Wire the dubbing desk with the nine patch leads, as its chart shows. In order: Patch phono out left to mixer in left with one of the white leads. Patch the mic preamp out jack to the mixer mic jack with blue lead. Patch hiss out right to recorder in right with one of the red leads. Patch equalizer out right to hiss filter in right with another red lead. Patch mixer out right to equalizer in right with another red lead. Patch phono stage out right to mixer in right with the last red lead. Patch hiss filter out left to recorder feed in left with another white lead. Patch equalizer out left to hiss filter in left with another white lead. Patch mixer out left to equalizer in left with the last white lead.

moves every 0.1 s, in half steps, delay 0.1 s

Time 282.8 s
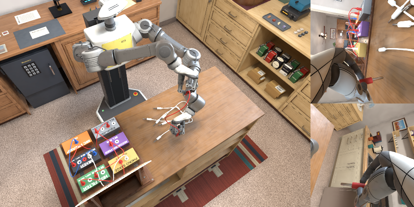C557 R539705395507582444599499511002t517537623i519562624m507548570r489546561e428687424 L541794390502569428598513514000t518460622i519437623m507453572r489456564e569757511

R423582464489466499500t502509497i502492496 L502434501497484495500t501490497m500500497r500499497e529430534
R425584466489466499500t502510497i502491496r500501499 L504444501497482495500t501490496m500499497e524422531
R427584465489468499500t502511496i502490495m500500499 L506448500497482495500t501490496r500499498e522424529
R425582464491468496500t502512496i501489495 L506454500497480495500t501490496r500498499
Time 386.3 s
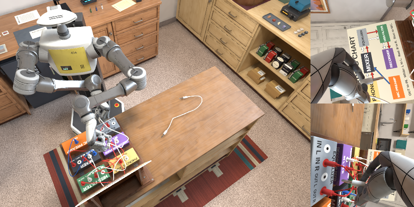C557 R423786402464559427590501456001t518539622i519564623m507549568r489546560e349714414 L452744345578559481523500597002t517463622i519438624m507452569r489454561e480731436

R498524499 L500516494499498498500i501504498
hold
L497502497
hold
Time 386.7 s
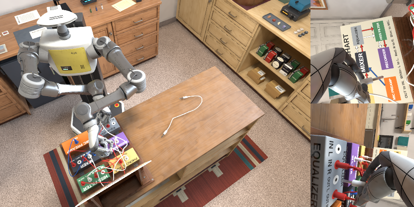C557 R423791402464559428589500455001t518539622i519564623m507549568r489546560e350716414 L453747344579559482522500598002t517463622i519438623m507452570r489454562e480732435

hold
hold
hold
hold
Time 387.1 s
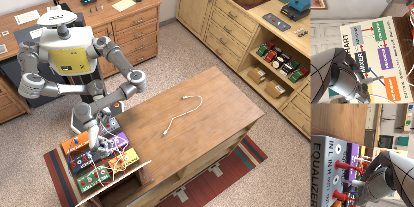C557 R423791402464559428589500455001t518539622i519564623m507549568r489546560e350717414 L453747344579559482522500598002t517463622i519438623m507452570r489454562e480733435

L497502497
R497506497
R495512497499500498500
R493518498501500496500
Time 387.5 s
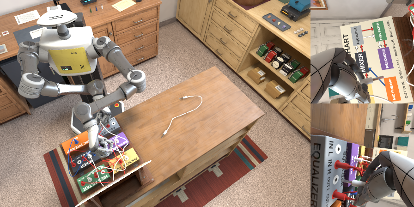C557 R423791402464559428589500455001t518539622i519564623m507549568r489546560e349717413 L453747344579559482522500598002t517463622i519438623m507452570r489454562e480732435

R495518497
R497518497
R499518498
R499518498
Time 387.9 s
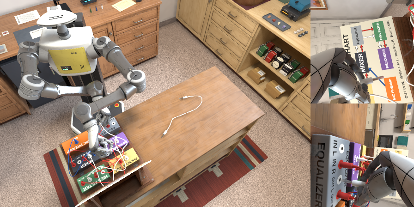C557 R422794402465560428589498455001t518539622i519564623m507549568r489546560e349720413 L453747344579559482522500598002t517463622i519438623m507452570r489454562e480732435

R499518498
R498516499
R498512499
hold
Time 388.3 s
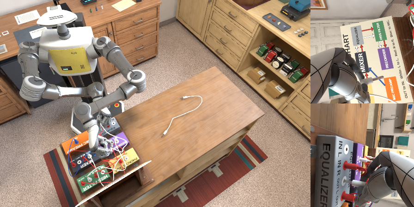C557 R422797402465560428589498455001t518539622i519564623m507549568r489546560e350721413 L453747344579559482522500598002t517463622i519438623m507452570r489454562e480732435

hold
R499506496
R499508496t502519492i504481490m500500501r500500501
R499516496t503530484i506471480m500500502
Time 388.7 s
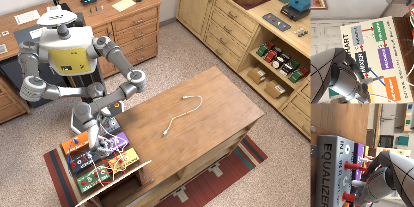C557 R422797402465560428589498455000t518540622i519563623m507549568r489546560e350722413 L453747344579559482522500598002t517463622i519438623m507452570r489454562e480732435

R498522499t505535480i508468476m500500501
R498528499t505534481
R499528496t504533482m500500499
R499530498t504533482r500500499
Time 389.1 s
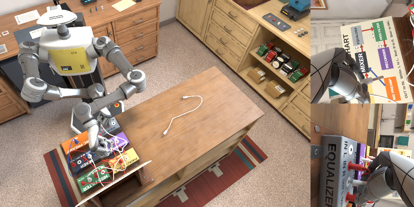C557 R422800402465560428589497455000t518541620i519564623m507549569r489546561e350724412 L452747344579559482522500598002t517463622i519438623m507452570r489454562e480732435

R499536498t504533483m500500499
R499542498t504533483e516512506
R499540498t504532482
R500530500501498502500t504533482
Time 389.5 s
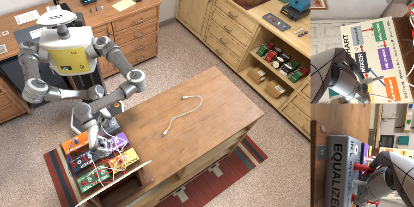C557 R422803402465560428589497455000t518541620i519564622m507548568r489546560e351726413 L452747344579559482522500598002t517463622i519438623m507452570r489454562e480733435

Rt504533482
R499526498t504533483
Rt504533483
Rt504533483
R499524498t504530485i507470480r500500501
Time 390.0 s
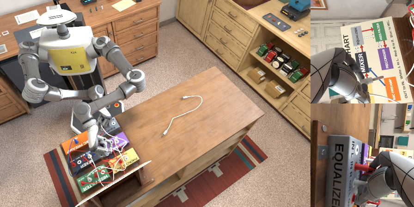C557 R422803402466560427589497455000t518541620i519564622m507548568r489546560e351726412 L452747344579558482522500598002t517463622i519438623m507452570r489454562e480733435

R499518498t501517493i504482490m500499505r500499504
R499512498501500502500t499498500i500499499m500499506r500500507
R498506499t498490502i499507501m500498509r500498509
R498502499498500501500t498490502i499508501m500500506r500498507
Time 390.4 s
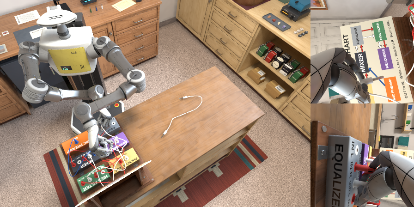C557 R422803402466560428589497455003t518537621i519566622m507547574r489545567e351726412 L453747344579559482522500598002t517463622i519438623m507452570r489454562e480733435

R497496497t499492502i499507502m499500505 L493502496500498500500
R499486502t499498500i499504501m499501506 L486508493500494500500
R499464511 L478516487502492499500
R495440522501500502500t500501500m500501501e501446510 L473526482502490499500
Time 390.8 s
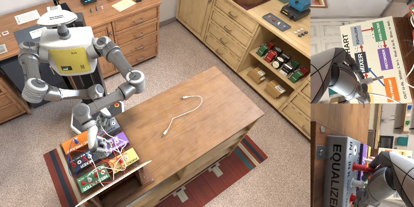C557 R422799403466559427589497455014t516530622i517574624m506547582r489544571e350724413 L451748343579559485519500598002t517463622i519438623m507452570r489454562e477733433

R486420533i500499500e495428514 L468536481500486500500
R472410536i500498500m500500498e485424512 L464544480500484500500
R459408533501506502500i500497500e476426510 L462550479500484500500
R450412523501510502500e472430511 L459556478499484498500
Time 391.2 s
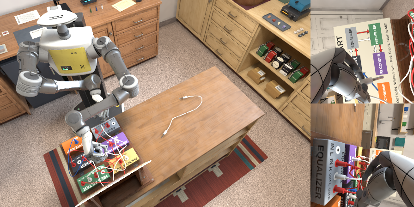C557 R417781411465559427589497455013t516531622i517572624m506547580r489544571e346710414 L444756340580559494508500600002t517463622i519438623m507452570r489454562e467737427

R444414516501514502500i500498499e469426516 L461566477499484498500
R440412507501518502500e469400533 L463572477500484500500
R438414501501520502500e464396538 L468580479500482500500
R437414498501520502500e458396546 L473588484500482500500t500495498
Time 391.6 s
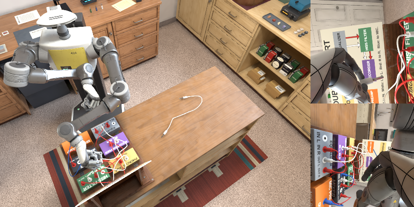C557 R405763413457559432584498446012t516531622i518571624m506547580r489544571e338693418 L437770337581559504495500600002t517463622i519438623m507452570r489454562e454744422

R436414492501520502500e449396552 L478602487500486500500t501493497i501506498m500500499r500500499
R435414488501522502500e443406550 L485600489500492500500t500495498i500504499
R436414485501522502500e439426543 L492578492t501494498i501506498
R440418484501520502500e440438538 L497552495t501495499i501505498m500500499r500499499
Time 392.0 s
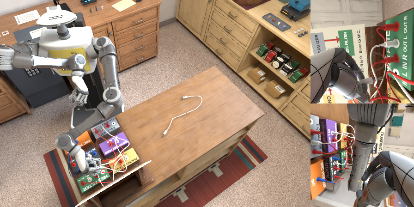C557 R392745412448559438576499435012t516531622i518571624m506547580r489544571e325677426 L434788336580559510488499599002t518463622i519437624m507452569r489454561e446754421

R448424484501520502500e449432552 L499526496t500496499
R462442489501516502500e468434560 Lt500495499m500500501r500500501
R482470494e487456545
R495492497501504502500
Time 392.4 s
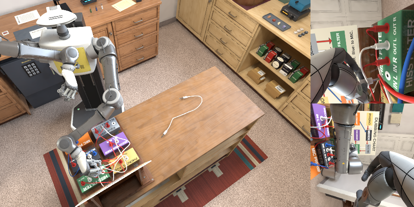C557 R383733411441559444569500427012t516531622i518571624m506547580r489544571e317667434 L434791336580559509488500599002t517463622i519437624m507452569r489454561e446756421

hold
hold
hold
hold
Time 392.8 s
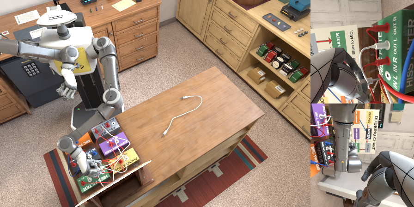C557 R383733411440558445568500427012t516531622i518571624m506547580r489544571e317667434 L434791336580559509488500599002t517463622i519437624m507452569r489454562e446756421

hold
hold
R501504498 L501506496
hold
hold
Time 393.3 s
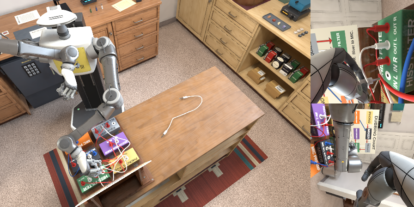C557 R383733411440558445568500427012t516531622i518571624m506547580r489544571e318667434 L434791336580559509488500599002t517463622i519437624m507452569r489454562e446756422

hold
L498506501491500496500
L499508502484500494500
L499512502480500493500t501494498i501506497
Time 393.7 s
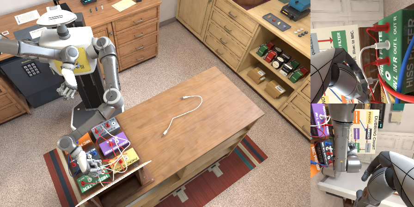C557 R383733411440558445568500427012t516531622i518571624m506547580r489544571e318667434 L434791336582558506489506599002t517463622i519437624m507452569r489454562e448757422

L499512502478498493500t500495498
L500514506475498498500
L503514510476500502500e536508511
L502514506482500503500t500494499
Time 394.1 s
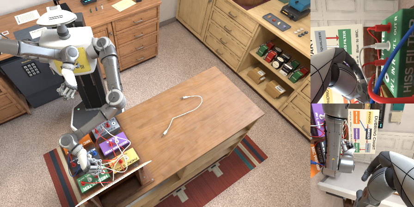C557 R383733411440558445568500427012t516531622i518571624m506547580r489544571e318667434 L434793338582557497488523597002t518463622i519438624m507452569r489454562e451760424

L501514502490500503500t500495499
L499514498498500501500
L498512494502500499500
R501502496 L498512492506500498500
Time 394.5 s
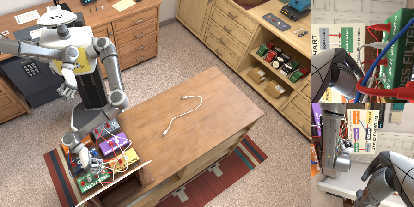C557 R383733411440558445568500427012t516531622i518571624m506547580r489544571e318667434 L434795338582557494488527596002t517463622i519438624m507452569r489454562e452762424

L498510492506500498500
L498508492508500498500
L498508492508500498500
L498506492508500498500
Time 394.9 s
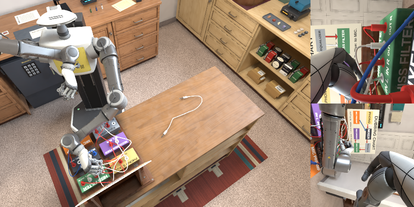C557 R384732411440558445568500427012t516531622i518571624m506547580r489544571e318667434 L434796337583556497488522597002t517463622i519438624m507452569r489454562e450761424

L498508492510500497500
L497508490512500499500
L497508490514500498500
L499508488517500495500
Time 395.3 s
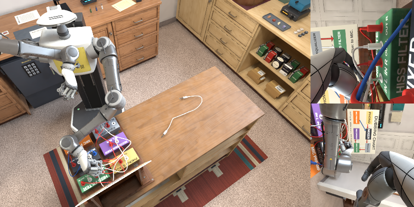C557 R384732411440558445568500427012t516531622i518571624m506547580r489544571e318667434 L434796337583555502488514598002t517463622i519438624m507452569r489454562e448761423

L496510486519500495500
hold
Lt501494498
Lt500495498
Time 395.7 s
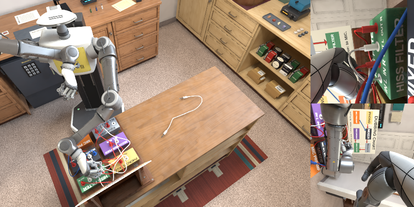C557 R383732411440558445568500427012t516531622i518571624m506547580r489544571e318667434 L433797336584553507488506599002t517463622i519438624m507452569r489454562e444760422

Lt501494498i501506498
Lt501490497i501510496
L499508496t502481492i503518490m500500501r500501501
L499510496t504471486i506527482
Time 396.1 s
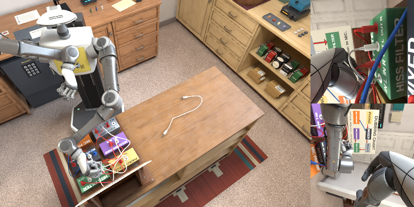C557 R384732411440558445568500427012t516531622i518571624m506547580r489544571e318667434 L434797336584553506488506599001t518462622i519439624m507452570r489454562e444760422

L499516496502500499500t503470485i506527481m500500499r500500499
L501524496t504468483i507530478
L501530496t505465480i508532475m500500498
L500534494t505465480r500499499
